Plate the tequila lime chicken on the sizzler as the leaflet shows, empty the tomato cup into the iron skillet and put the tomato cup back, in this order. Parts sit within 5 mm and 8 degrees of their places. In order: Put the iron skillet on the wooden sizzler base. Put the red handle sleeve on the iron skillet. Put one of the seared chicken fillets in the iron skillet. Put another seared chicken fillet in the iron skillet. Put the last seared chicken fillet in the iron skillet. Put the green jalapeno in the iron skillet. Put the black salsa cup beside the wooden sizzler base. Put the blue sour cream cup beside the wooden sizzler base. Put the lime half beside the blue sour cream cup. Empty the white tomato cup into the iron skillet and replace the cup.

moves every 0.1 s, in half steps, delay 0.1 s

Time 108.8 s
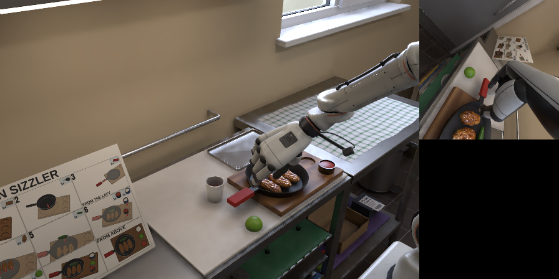C530 R537669480476591534418500443037t521526676i521607678m509562606r486557594l470555585e616548407

R467524418491486495500
R473538430491486495500
R481542451493490497500
R491536471495494497500
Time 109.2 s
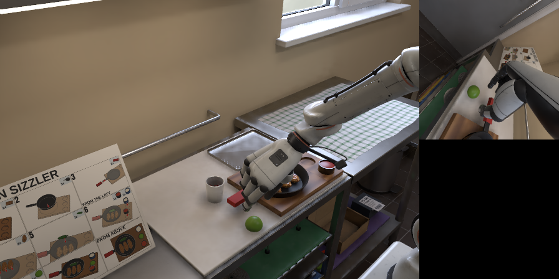C530 R531677464477593528424500435037t521526676i521607678m509562606r486557594l470555585e614549407

R495522485
R499508496498498500500
hold
hold
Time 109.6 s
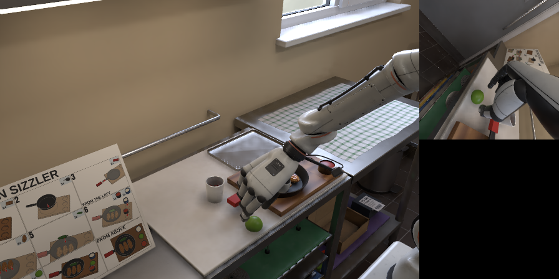C530 R531680462478594526425500434037t521526676i521607678m509562606r486557594l470555585e612549409

hold
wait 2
R502500502
hold
hold
